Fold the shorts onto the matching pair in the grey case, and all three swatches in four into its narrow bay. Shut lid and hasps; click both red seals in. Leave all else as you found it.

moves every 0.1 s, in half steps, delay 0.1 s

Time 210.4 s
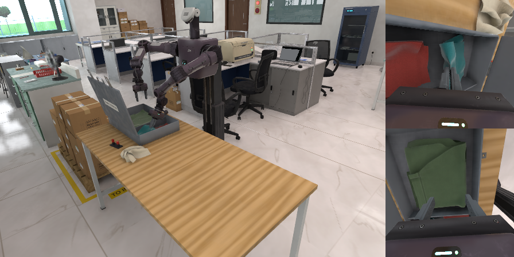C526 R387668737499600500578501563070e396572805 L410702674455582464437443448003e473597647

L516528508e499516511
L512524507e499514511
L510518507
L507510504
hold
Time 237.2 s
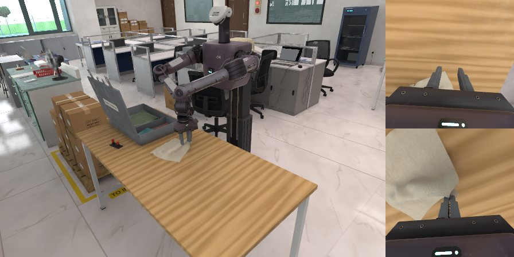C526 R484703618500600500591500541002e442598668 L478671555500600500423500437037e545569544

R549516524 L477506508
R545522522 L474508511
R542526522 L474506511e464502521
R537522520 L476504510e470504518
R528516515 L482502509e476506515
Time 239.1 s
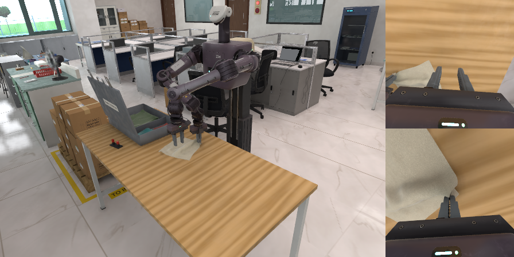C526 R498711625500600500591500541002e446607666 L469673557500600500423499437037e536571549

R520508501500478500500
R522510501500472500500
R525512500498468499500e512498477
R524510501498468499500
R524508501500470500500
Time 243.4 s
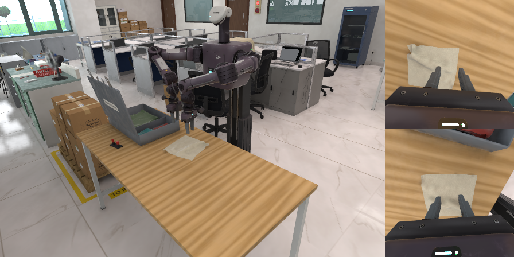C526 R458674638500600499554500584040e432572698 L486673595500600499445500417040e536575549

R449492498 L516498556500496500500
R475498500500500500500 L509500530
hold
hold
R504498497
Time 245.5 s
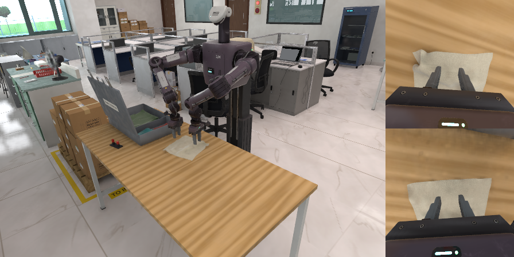C526 R460706637500600500560499580040e433590689 L495706611500600500440500420040e528596559

R505544498 L504544502
R503524499 L502524501
hold
hold
hold
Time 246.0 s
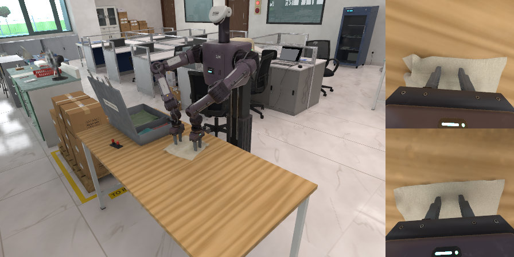C526 R461716637500600500561500579040e435596686 L495716612500600501439501421040e527602562

hold
R503498499
L503500499
R503500499 L503502499
R502502501 L502504501
R502502501 L502506501
L502506501
R503500499 L503504499
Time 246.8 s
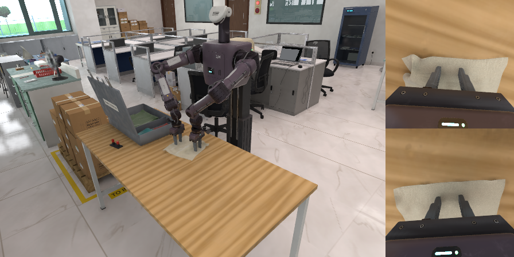C526 R461716636500600500561500579040e436597686 L495717612500600501439501420040e528602562

L503504499
R502502501
L503504499
hold
hold
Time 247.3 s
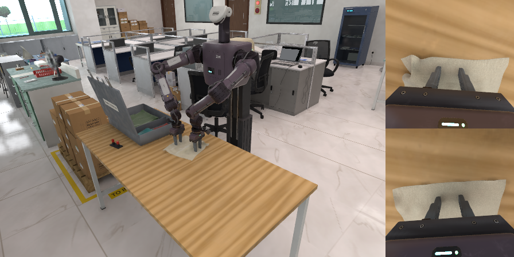C526 R461717637500600500561500579040e436597685 L495718612500600500439500420040e527603562

R503500499 L503504499500500500500
R503502499500500500495 L503504499500500500494
hold
R502500501500500500493 L503504499500500500494
R502500501500500500504
R502502501 L504502500
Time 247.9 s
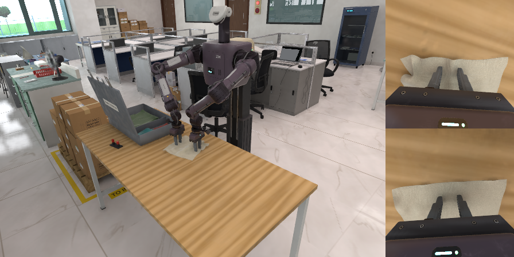C526 R462718636500600500561500579033e436597685 L495718612500600500439500420034e527603562

hold
R502500501500500500496 L503504499500500500495
hold
R502502501500500500495
hold
hold
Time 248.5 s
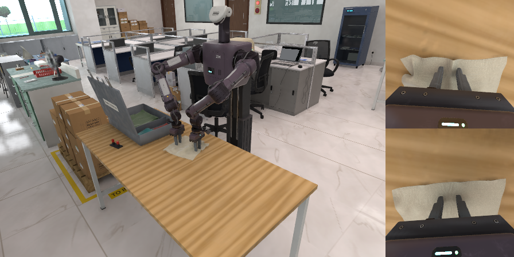C526 R462718636500600500561500579029e436597685 L495718612500600500439500420029e527603562

hold
R502502501500500500494 L504504500500500500494
hold
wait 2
R502500501500500500495 L503504499501500498496
hold
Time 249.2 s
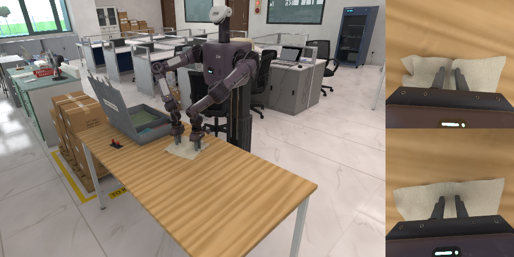C526 R462718636500600500561500579023e436597685 L495718612500600500439500420023e527603562

R502502501
L503502499
R502502501500500500495 L503502499500500500494
L503504499
hold
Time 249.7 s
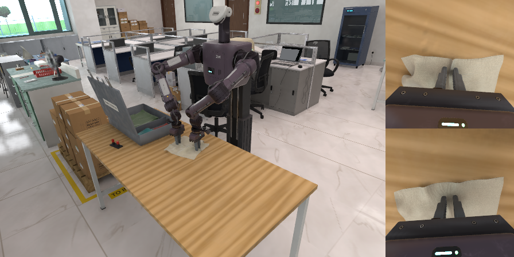C526 R462718636501600500561500579014e436597685 L495718612500600500439500420013e527603562

hold
R500500500502500501495 L504504502500500500496
hold
R503502499
hold
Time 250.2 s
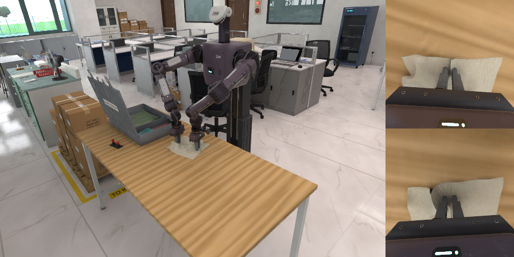C526 R461718636500600501561499579011e436597685 L495718612500600500439500420009e527603562

R502502501497500501494 L504502500502500501497
R502502501497500501494
R504502502500500500503 L503504499500500500505
R502498501 L502498501500500500500
hold
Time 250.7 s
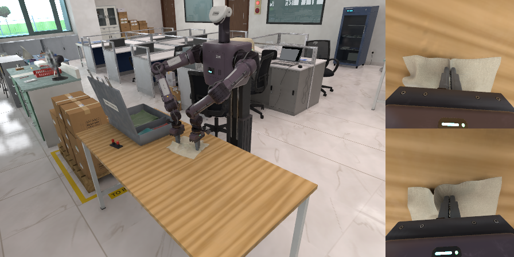C526 R461718636500600500561500579002e436597686 L495718612500600500439500420003e528603562

hold
L503500499
hold
R503500499500500500508 L503500499500500500495
hold
hold
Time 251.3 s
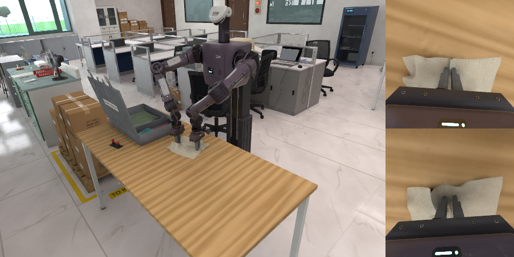C526 R461718636500600500561500579013e436597686 L495717612500600501439500420006e528603562

hold
hold
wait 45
R502500501499500502507
hold
R502500501500500500500
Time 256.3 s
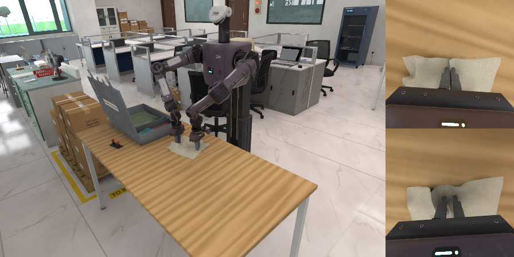C526 R461718636500600500561500579013e436597686 L495717612500600501439500420002e528603562

hold
R502500501500500500507
hold
R502500501500500500507
hold
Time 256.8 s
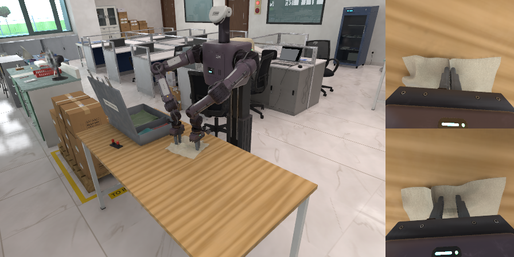C526 R461718636500600500561500579027e436597686 L495717612500600501439500420002e528603562

R503500499500500500506
hold
R504500502500500500506
hold
R503500499500500500507
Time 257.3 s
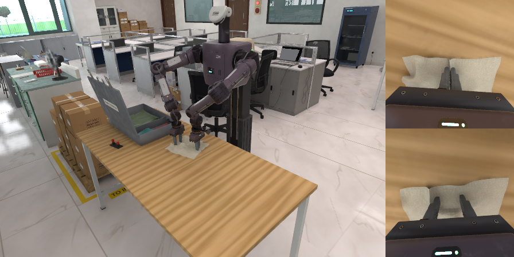C526 R461718636500600500561500579045e436597686 L495717612500600501439500420002e528603562

hold
R501500498500500500506
hold
hold
hold
hold
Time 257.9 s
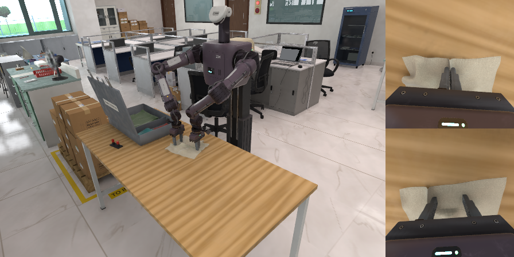C526 R461718636500600500561500579058e436598685 L495717612500600501439500420002e528603562

hold
R502502501
hold
R502504501
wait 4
R502506501
R502504501500500500493
hold
hold
hold
R502506501
hold
R502504501500500500495
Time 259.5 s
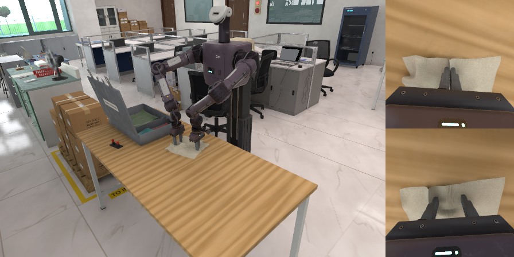C526 R461718636500600500561500579051e436598685 L495717612500600501439500420002e528603562

hold
hold
hold
R502504501500500500494
hold
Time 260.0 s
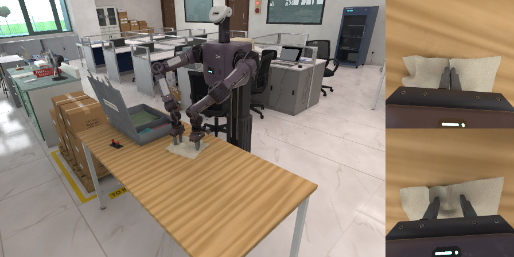C526 R461718636500600500561500579041e436598685 L495717612500600501439500420002e528603562

R502506501
hold
R502504501500500500495
hold
R502506501
hold
R502504501500500500495
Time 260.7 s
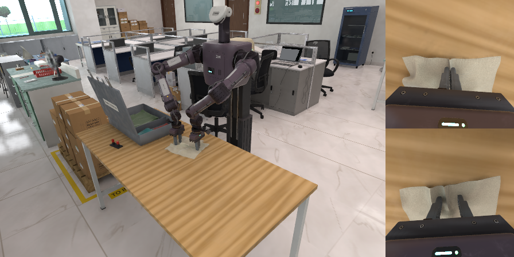C526 R461718636500600500561500579036e436598685 L495717612500600501439500420002e528603562

hold
hold
R502506501
R502506501500500500494
hold
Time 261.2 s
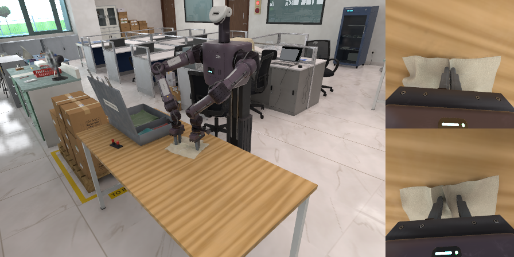C526 R461718636500600500561500579025e436598685 L495717612500600501439500420002e528603562

hold
R501504503
R502504501500500500494
hold
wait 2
R504506502500500500495
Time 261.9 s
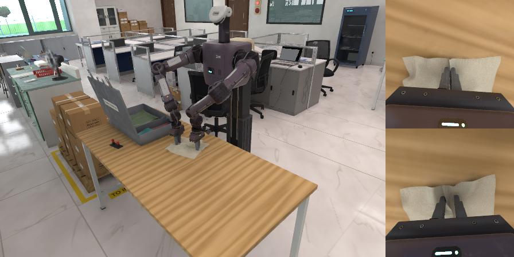C526 R461718636500600500561500579019e436598685 L495717612500600501439500420002e528603562

hold
R502504501
hold
R502504501498500499494
hold
R503504504500500500500
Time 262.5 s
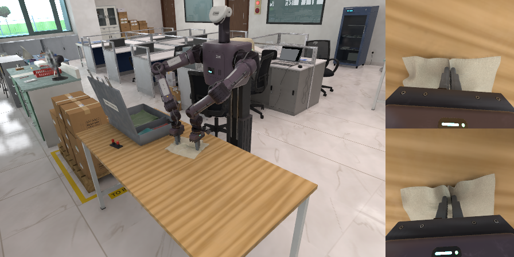C526 R461718636500600499561501579009e436598685 L495717612500600501439500420002e528603562

R503506504
R503506504500500500497
hold
R503504504500500500504
hold
R503506504502500501495
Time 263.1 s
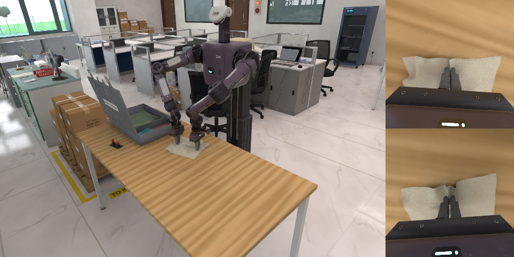C526 R461718635500600499561501579004e436598686 L495717612500600501439500420002e528603562

hold
R503504504
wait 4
R503506504
hold
hold
hold
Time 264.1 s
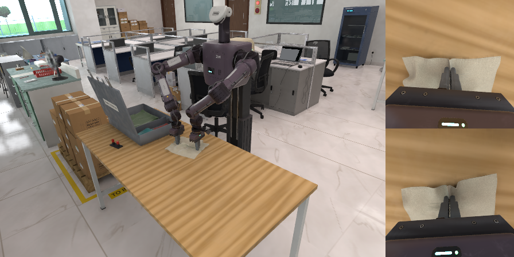C526 R461718636499600499561501579002e436598685 L495717612500600501439500420002e528603562

hold
R504492505 L502486501
R503478506501500498500 L502472501
R503462504 L500458500499502502500
R504452502500502500500 L503448499
R502450501500502500500 L503446499500502500500
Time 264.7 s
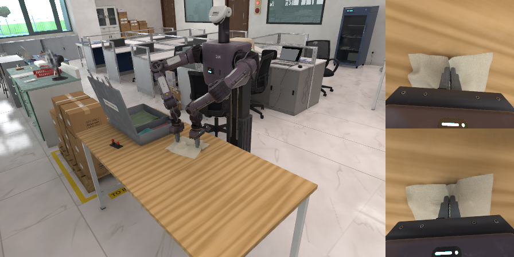C526 R461712636500600500561500579002e435595687 L495711612499600500439500421002e528600560

R502450501 L503448499501504498500e498468490
R503452499501504498500 L502450496e498466492
R500452496500506500500 L499450493500504500500e501466489
R498450495502506501500 L497448485500506500500
R498448490502506501500 L493446478500508500500
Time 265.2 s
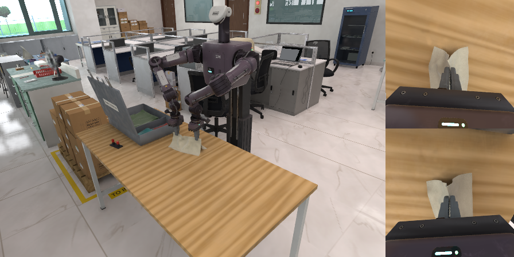C526 R461699636501600500564500577002e433588691 L495696611500600500436500423002e529591556

R495450484500508500500e498474495 L490448472500508500500
R494456481500508500500e498474490 L488454467500508500500
R493464478500506500500 L484464467500508500500
R493474478500506500500 L481474463500506500500
R490486476498508504500 L479486462496506503500
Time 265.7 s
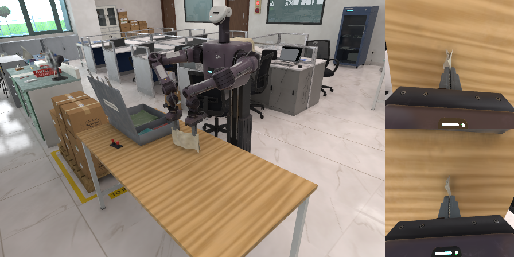C526 R459687631501600500569500573002e432582690 L491684602500600500431500428002e532582552

R488496476494508506500 L479496464494508506500
R483500473494508508500 L474500464494508508500
R479502471494508508500 L470502459491508509500e496486503
R476506469492508507500 L466506457491508509500e496490503
R474510468492508507500 L465510459494508508500
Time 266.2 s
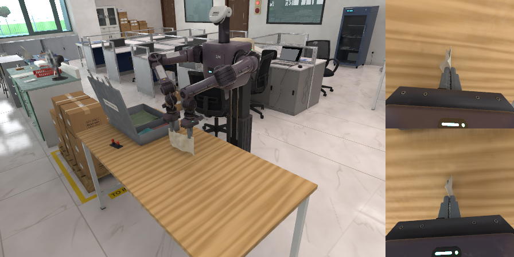C526 R454686623495600495574507567002e433582687 L483684591494600495426492433002e534578551

R477512472494508508500 L470512466494508506500
R484510478494506506500 L477510474494506506500
R493504487 L489504487
L499500497
hold
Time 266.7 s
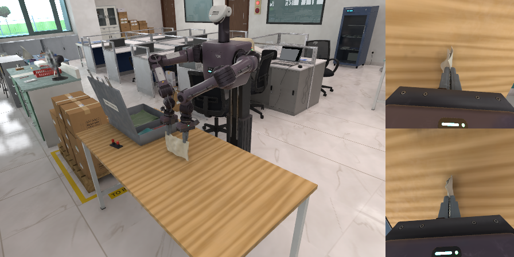C526 R449689617490599491577513563002e433583684 L476686584489599491423486437002e533579551

hold
hold
hold
hold
R502498501
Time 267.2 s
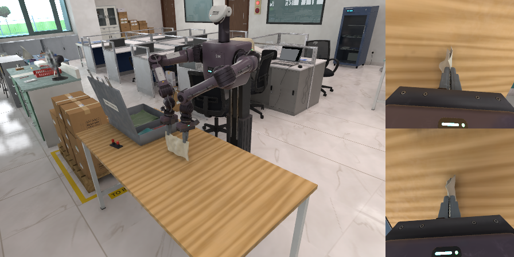C526 R449689618490599491577513563002e433583684 L476686584489599491423486437002e533579551

hold
hold
hold
hold
hold
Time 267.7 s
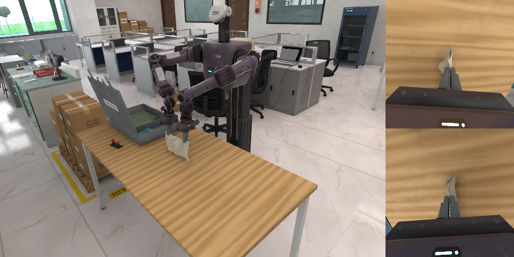C526 R449689618490599491577513563002e433583684 L476686584489599491423486437002e533579551

hold
hold
hold
hold
hold
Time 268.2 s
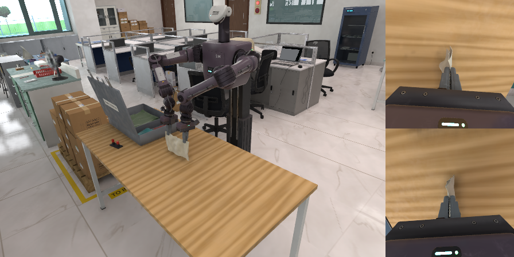C526 R449689618490599491577513563002e433583684 L476686584489599491423486437002e533579551

hold
hold
R504504505498500504500 L509504505498500504500
R510510507496500507500 L515512510494500506500
R516514513493500510500 L521520516494500508500
R521518516492500511500 L524522519492500511500
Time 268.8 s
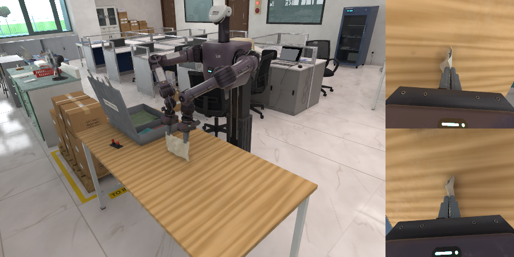C526 R450690618488599490576516563002e433584685 L477688585487599489424483438002e534579551

R524518519492500511500 L527522521492500511500
R525518520493500510500 L527520521493500510500e494514506
R528518524494500508500 L529520522494500508500
R529516522494500508500e501514503 L531518523494500506500
R530516525494500506500e504514500 L530516525494500506500
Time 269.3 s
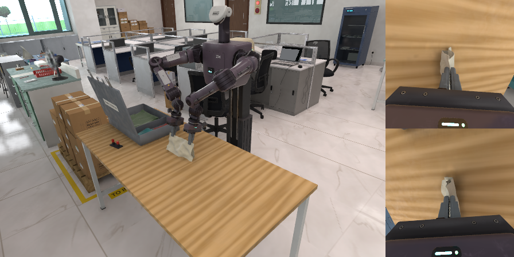C526 R456695623478596483574528561002e433589687 L484694590478596483426472439002e533584551

R533516524494500506500e502514501 L530516525494500506500
R530518525494500508500 L531518523494500506500
R528520524494500508500 L529520522494500508500
R529520522494500506500 L529522522494500508500
R527520521494500506500 L527524521494500508500
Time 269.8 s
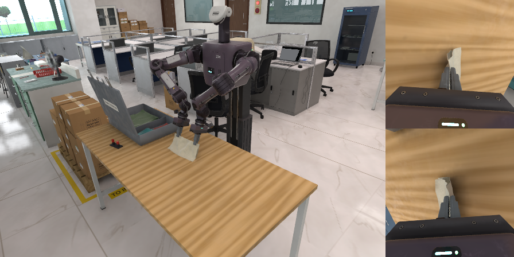C526 R464701630472593478572536559002e434593688 L492699597472593478428465441002e531590554

R525522520494500508500e506526506 L526524523494500506500
R527524521494500506500e507532513 L527526521494500506500e499538515
R525522520494500506500e508526506 L525526520494500508500e509546509
R525522520494500508500 L525526520494500508500e510546512
R525524518494500508500 L525526518494500506500e502536517
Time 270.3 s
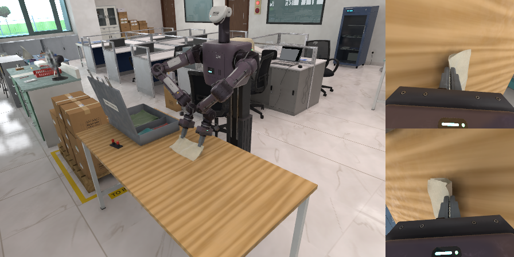C526 R470707636467590473570543557002e436600690 L499706602466590473430457443002e531600558

R523526517494500506500 L523528517494500506500e496530520
R519520515494500506500 L519524515494500506500
R515514510495500504513 L514516512495502504513
R510506507 L510506507
R506498506500500500528 L506498506500500500528
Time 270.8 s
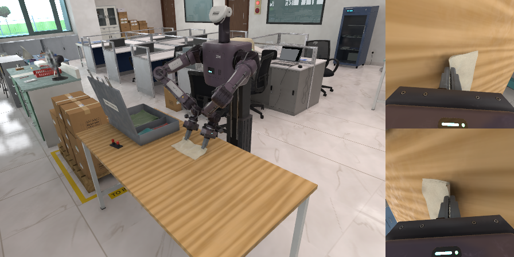C526 R476713640461587469567550555002e439604683 L504713606462587468433450445002e531609562

R505492503 L507492504
R507488504500500500516 L507488504500500500526
R508486506503500499500 L508486506503500499500
R509484505506500494500 L508486506506500494500
R508480506507500490500 L508480506507500490500
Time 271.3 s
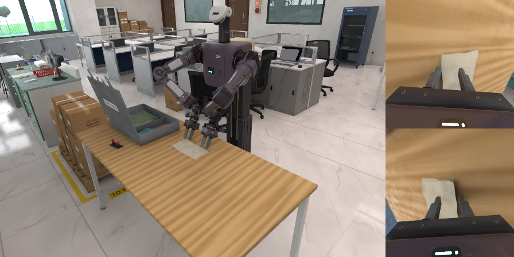C526 R477711641462587469567549555040e438604685 L506711608462587469432451445040e533610562

R510474507511500488500 L508472506511500488500
R509462505514500482500 L507462504514500482500
R505456503515500481500 L505456503515500481500
R501470503510500490500 L504470502
L502490501504500497500
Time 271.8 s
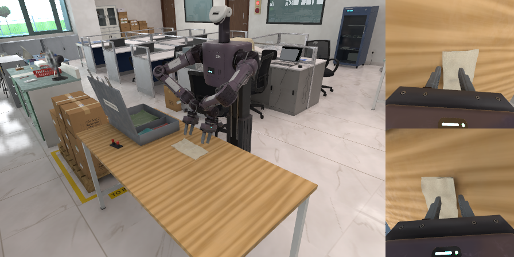C526 R479703642475594479573533560040e438606699 L507703609475594479427467441040e536604556

L502498501
hold
hold
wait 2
L501500503
hold
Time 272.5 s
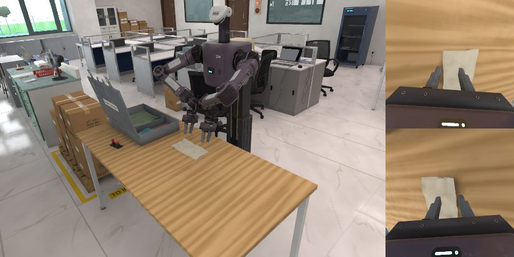C526 R479702642476595480574531560040e438606699 L507702609476595481426469440040e536604555

hold
hold
R503492499504492497500 L505494496502500496500e498486495
R503486495506486497503 L507488490503500495500
R502480492509480496500 L508482484506500494500
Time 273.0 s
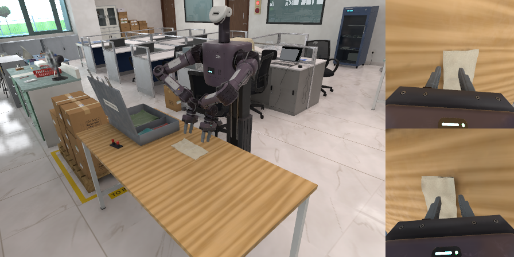C526 R479701642478596481571529564040e437605699 L507701608477596481426471440040e536603555

R503478490510472494505 L509480480509500491500
R504476488511470492500 L509480478510498490500
R504476488513472493500 L511478479508498489500
R506478489513472493500e493476474 L511478479508500489500
R506482489513470493503 L509480478507500490500
